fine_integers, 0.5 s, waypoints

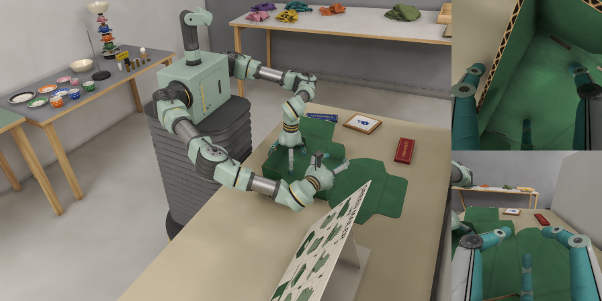R 666 -97 142, 16 98 -11, 89 -19 -42, 59, tips 0 -38 146, 32 19 146, -32 19 146. L 448 9 17, -5 0 -100, 47 88 -3, 142, tips 0 83 146, 71 -41 147, -71 -41 147. Base. Camera 904 -1035 878, -49 66 -58, 84 54 -8
66609,-9748,14189,-15728,-8302,-9565,5861,0,-3775,14645,3206,1855,14632,-3204,1874,14635,44771,876,1659,-7587,-30011,245,14210,0,8300,14622,7072,-4087,14654,-7114,-4095,14667,0,0,0

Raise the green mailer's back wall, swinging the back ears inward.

67385,-9640,9298,-15688,-8362,-9520,5922,0,-3750,14639,3232,1879,14639,-3238,1884,14641,44750,1035,878,-7393,-29805,341,13339,0,7599,14912,6947,-3952,14729,-7020,-3779,14767,-1,2,1
